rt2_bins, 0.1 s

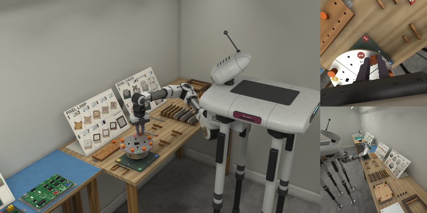R 644 158 994, 0 -1 -100, -50 -86 0, 19. Base. Camera -488 1559 2063, 51 -73 -45, -82 -57 -2

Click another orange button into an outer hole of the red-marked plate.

0 128 128 126 128 128 128 255 128 128 128
